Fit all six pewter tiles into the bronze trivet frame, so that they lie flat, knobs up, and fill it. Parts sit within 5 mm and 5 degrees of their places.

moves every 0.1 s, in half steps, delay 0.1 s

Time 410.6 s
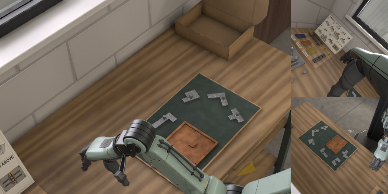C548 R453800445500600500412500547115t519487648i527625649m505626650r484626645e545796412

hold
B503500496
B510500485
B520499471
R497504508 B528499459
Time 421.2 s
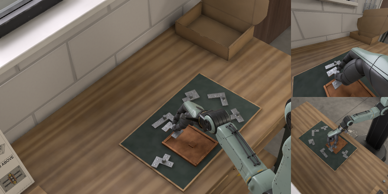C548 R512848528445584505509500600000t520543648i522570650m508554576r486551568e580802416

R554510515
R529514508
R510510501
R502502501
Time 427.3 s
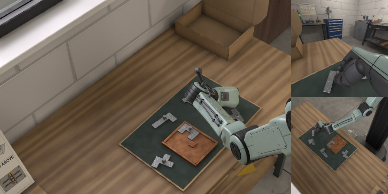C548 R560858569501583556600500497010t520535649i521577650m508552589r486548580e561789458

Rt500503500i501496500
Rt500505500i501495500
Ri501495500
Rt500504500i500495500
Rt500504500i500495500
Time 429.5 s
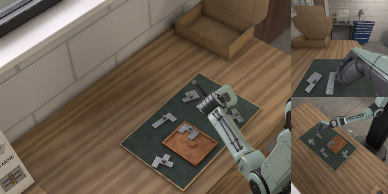C548 R547848556470584546584500554001t519542648i522569651m508554576r486552567e573800432

R465500466502448501500
R465500466501448503500
R465498468501450503500
R463498472501452503500
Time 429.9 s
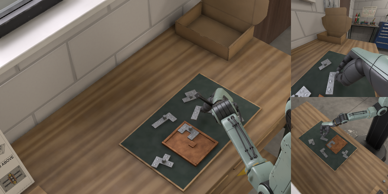C548 R538849548454584531556500583001t519542648i522569651m508554576r486552567e578801422

R465500473499452502500
R465500473499452502500
R463500472499452502500
R461500471499450502500
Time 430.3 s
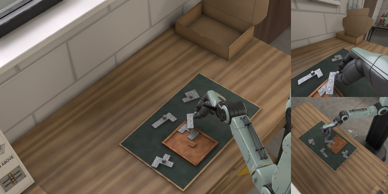C548 R530849541447584513523500597001t519542648i521569651m508554576r486552567e579802420

R460500471499448502500
R458500470497448501500
R458500470497448501500
R456498469499448502500
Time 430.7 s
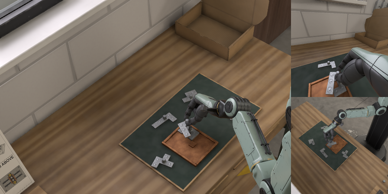C548 R521849533446584491484500599001t519542648i521569651m508554576r486552567e579801424

R456500467497448501500
R460502471497450501500
R463506474497456501500
R473510482497468503500
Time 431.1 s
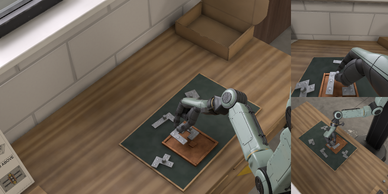C548 R512849525453584472449500586001t519542648i521569651m508554576r486552567e577800433

R484512490497482501500
R495508496497492501500
R499502497
hold
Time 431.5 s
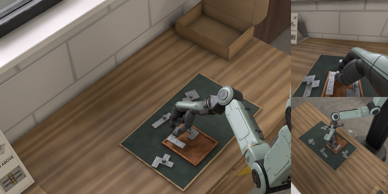C548 R509851523456583465438500579001t519542648i521569651m508554576r486552567e576798438

hold
hold
R501510503494506504500
R502522501490510509500t505515495
R502522501491508507500
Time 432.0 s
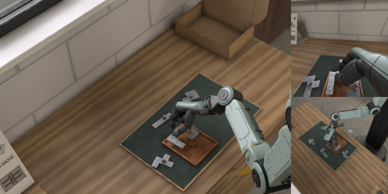C548 R509852523455582465440501580001t519542648i521569651m508554576r486552567e576798438

R500516500
R500512500
R500512500
R497506501500504500500
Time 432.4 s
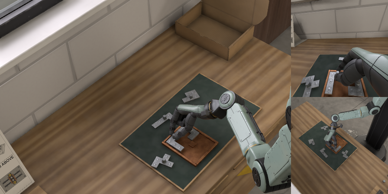C548 R509856523451579463442502582001t520542648i521569651m508554576r486552567e576798439

R496502501500506500500
R498502499500506500500
R500502500
hold
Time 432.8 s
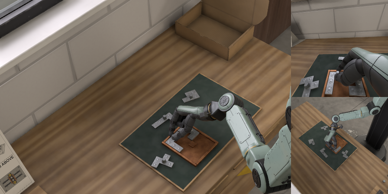C548 R508857523449579465445502584001t520542648i522569651m508554576r486552567e576798438

hold
hold
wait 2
Rt502508498i501492497
Rt500499500i500499500
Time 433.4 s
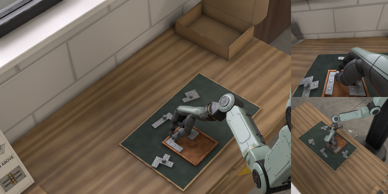C548 R508858523449579465446502584001t520541648i522568650m508554576r486552567e576798438

Ri500501500
R498498499
R498490499500502500500t501500500i500502500
R499480502500506500500t501500500
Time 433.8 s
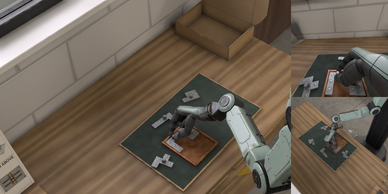C548 R508857523449579465446502584004t519539648i522570651m508554576r486552567e576798438

R500472506501516498500t500496500i499505500m500500501r500500501
R497466508501528498500t500494500i499507500m500501504r500498505
R496472511503540499500t500496500m500498508r501496508
R495484513503548499500t500499500m500496507r500497508
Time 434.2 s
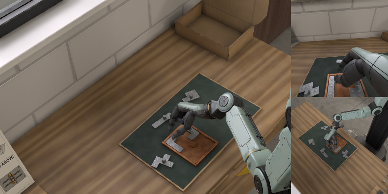C548 R508852525446579472457502590010t519536649i521574650m508554578r486551569e576800432

R495494513501548498500t500501500m499499507r500499506
R493498513501546498500m499501505r500500504
R493500513503542499500m500500503r500500503
R494500511503538499500m500500502
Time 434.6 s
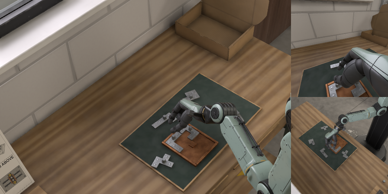C548 R506849529441580493491502600011t520535649i521577651m508552587r486548578e578801423

R494500511501538498500
R494502511499538496500
R493502513501538496500
R492500512501538498500
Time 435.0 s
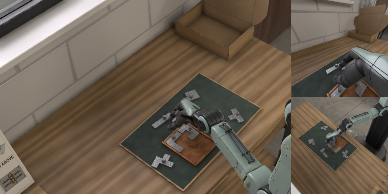C548 R505849532443581510520502598011t520535649i521577651m508552589r486548579e577801420

R492500512499540497500
R491500514499542497500
R490500516499546497500
R489500517499550497500
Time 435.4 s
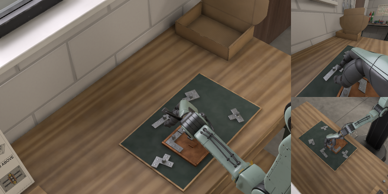C548 R504849535450582527549501587011t520535649i521577651m508552589r486548579e573801423

R487500519499552497500
R487500519497552497500
R486502521497552497500
R486502521497554497500
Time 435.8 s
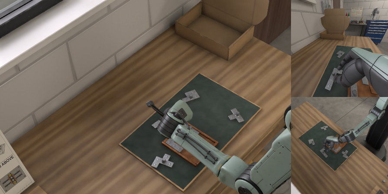C548 R502849540465583544578501562011t520535649i521577651m508552589r486548580e561798432

R487504519495550496500
R488506517494544498500
R491508514496536499500
R494510511496524499500
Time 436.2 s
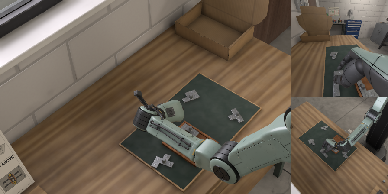C548 R500850545486584553597500526011t520535649i521577651m508552589r486548580e540786449

R498508506498514499500
R499504502498506499500
hold
hold
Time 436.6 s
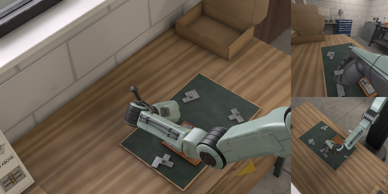C548 R500852546491584553599500516011t520535649i521577651m508552589r486548580e536782452

hold
hold
R501518498
R501532498
R501530498
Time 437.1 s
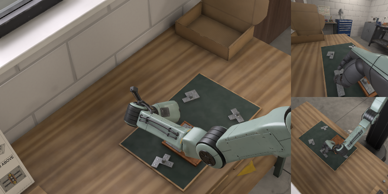C548 R500853546491585553599500516011t520535649i521577651m508552589r486548580e536782453

R500520500
R500512500
hold
hold
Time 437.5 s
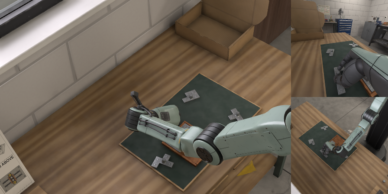C548 R500858546491584553599500517010t520535648i521577651m508552589r486548580e534780454

hold
hold
Rt499502500i500495499
R500504500t499504500i500493499
Ri501494500
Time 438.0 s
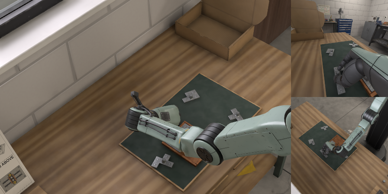C548 R500858546491585553599500517009t520536649i521575650m508552589r486548580e534780454

Rt499504500i500496500
Rt499504500i500501500
Rt499505500
Rt499505500
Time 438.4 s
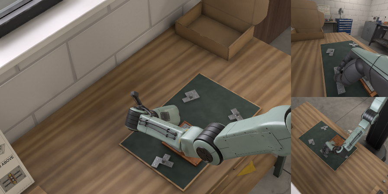C548 R499858546491584553599500517004t521540649i521573650m508552589r486548580e534780454

Rt499506500
Rt498506500
Rt498504498i500496499
Rt499509496i501490497m500500497r500500497
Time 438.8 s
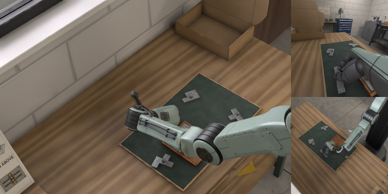C548 R499858546491584553599500517001t521543650i521574650m508552589r486548580e534780454

Rt500514494i503485495m500500496r500500496
R503498499t500516495i503485495m500500496
R503488499m500500496r500500497
R503476499500494500500t499512496i501489496m500500496r500500497
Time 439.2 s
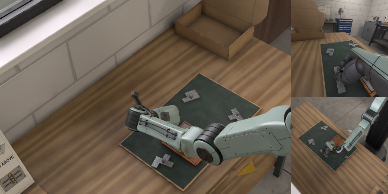C548 R500857546491585552599500517000t521544649i522571650m508553584r486548575e535781454

R506468496500488500500t500507498i500493498m500500496r500500497
R510462491502482501500m500500496r500501497
R513468488502474501500t501509497i501491497m500500496r500501497
R516480485501466498500t502511497i502489497m500500497r500501497
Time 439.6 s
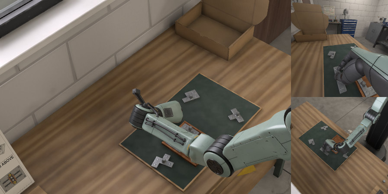C548 R501851544485585551596500527000t520544649i521572650m508553580r486549571e542787448

R519486483501460498500t502513496i502487496m500501497r500501497
R519492481502454501500t502515495i502486495r500501498
R523498478501450503500r500502498
R523500476501446503500
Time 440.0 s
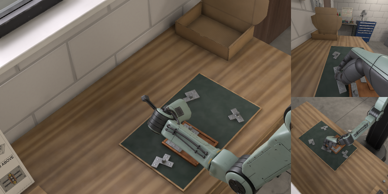C548 R504849540470585543582500557000t520544649i521571650m508554576r486550568e557796436

R523500478502446501500
R522500480502450501500
R519498481502452501500
R517498483500456500500
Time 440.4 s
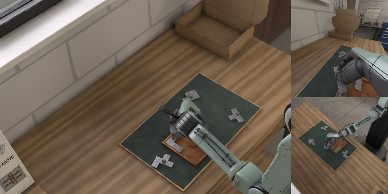C548 R508849535455585528553500585000t520544648i521572650m508554576r486552567e572801424

R516500485499458502500
R515500486501460503500
R515500486502462501500
R513500488500462500500
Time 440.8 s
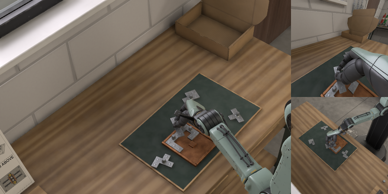C548 R512848530448585511520500598000t520544648i521572650m508554576r486552567e579802417

R513500488500462500500
R514500486500460500500
R514500486500460500500t503514495
R514500486500456500500
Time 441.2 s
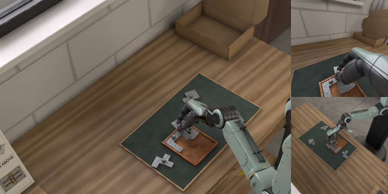C548 R514849527447585497494500600000t520544648i521572650m508554576r486552567e580802418

R514500484500452500500
R515498482498450499500
R513498481498448499500
R513498481500446500500
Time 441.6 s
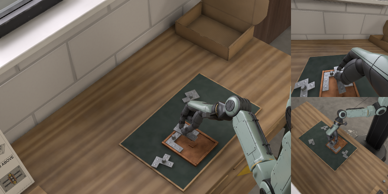C548 R518849522452585478459500591000t521544648i521572650m508554576r486552567e579801423

R514500479498444499500
R514500479498444499500
R514498479498446499500
R512498479498446499500
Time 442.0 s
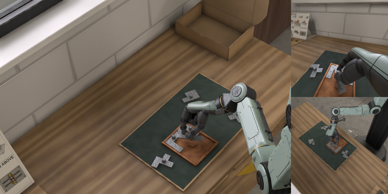C548 R521849517464585461425499567000t521544648i521572650m508554576r486552567e578799436

R511500476498444499500
R511500476498444499500
R511500476497444497500
R511500476497446497500
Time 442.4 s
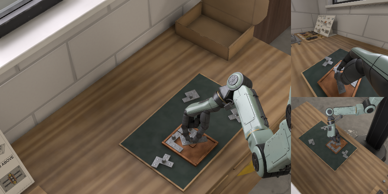C548 R524849512483585450405499531000t521544648i521572650m508554576r486552567e577795449

R511498474499446497500
R509500474499448497500
R508506477499452497500
R507510481498462499500
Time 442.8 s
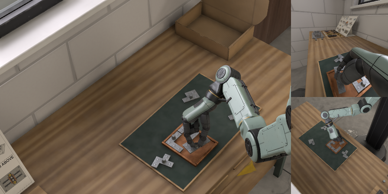C548 R528849506504585447400500491000t521544648i521572650m508554576r486552567e573790459

R505512487498476499500
R502508494499488497500
hold
hold
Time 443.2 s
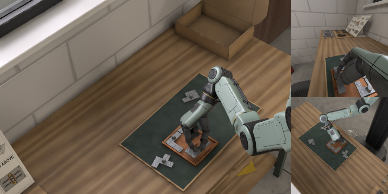C548 R529851504513584448403500475000t521544648i521572650m508554576r486552567e569787464

hold
hold
R503508499503496503500
R503518497505494504500
R503518499504496501500
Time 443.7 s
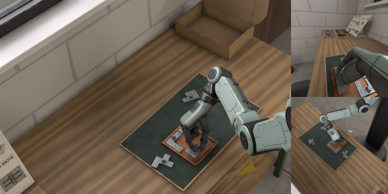C548 R529852504513585449403500474000t521544648i521572650m508554576r486552567e569787464

R500514500
R500512500
R500512500
R501508496
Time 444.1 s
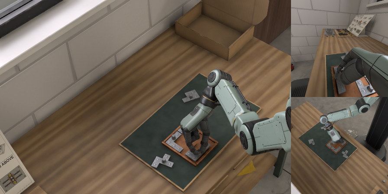C548 R529856504514586451404499472000t521544648i521572650m508554576r486552567e569787464

R502502494502502501500
R501502496
R501502498
hold
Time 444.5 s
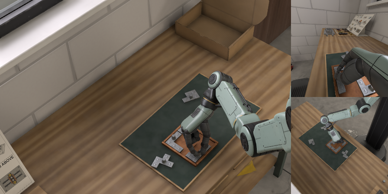C548 R530857503513586451404499473000t521544648i521572650m508554576r486552567e570787463

hold
hold
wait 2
Rt501507498i501493498
Rt501500500i500499500
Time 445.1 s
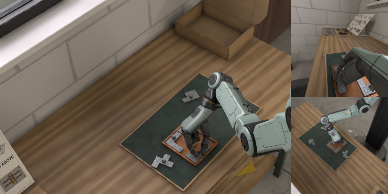C548 R530857503513586451404499473000t521544648i521572650m508554576r486552567e570787463

Rt500499500i500501500
R500498500
R498490499t500499500i500501500
R496482499
R486472497498502499500t500496500i499504500
R472466494498504499500t499494500i499503500m500499503r500498504
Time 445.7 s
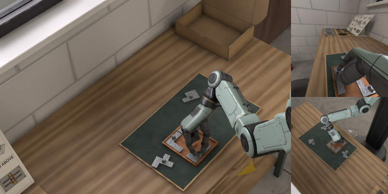C548 R529855503513586451404499473003t521542649i521574650m508554576r486552567e570788462

R448472490500506500500m500497505r500497507
R428484487500508500500t499497500m500499508r500497508
R416494487500512500500m500501506r500499507
R411498487500512500500m500500504r500500505
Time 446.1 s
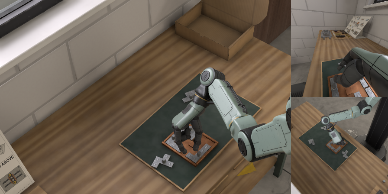C548 R516849501511586450402500479009t520536649i521577650m508552583r486548575e565789460

R417504487499512502500m500500503r500500503
R429508490499512502500m500500503
R454512492m500500503r500500501
R476512496502504501500m500500503
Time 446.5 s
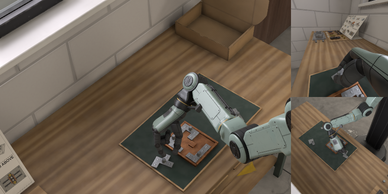C548 R500850498508586449401500486010t520536649i521577650m508552587r486548579e560788459

R490508499m500501502
hold
hold
hold
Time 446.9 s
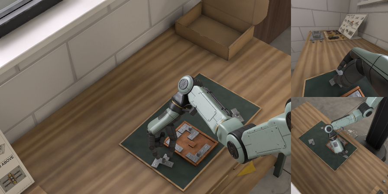C548 R497852498507586449401500488010t520536649i521577650m508552589r486548580e559788459

hold
R500518500
R500532500
R500530500497500501500
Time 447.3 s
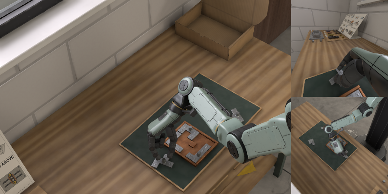C548 R497854497506586449401500488010t520536649i521577650m508553589r486548580e559788459

R499522502
hold
R500502500
hold
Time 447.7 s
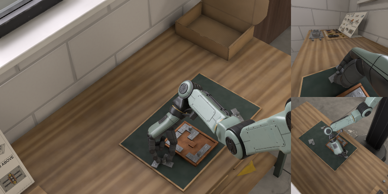C548 R497858498506585448401500488010t520536649i521577650m508553589r486548580e558786462

hold
hold
Rt499502500i500499500
R501500498t499505500i500495500
Ri501495500
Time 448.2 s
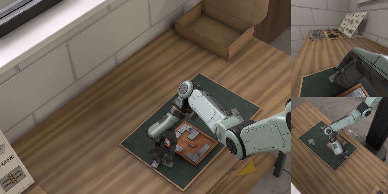C548 R497858498506586448401500488009t520537649i521576650m508553589r486548580e558786461

Rt500505500i501495500
Rt501505500i501495500
Rt501506500i499500500
Rt500507499
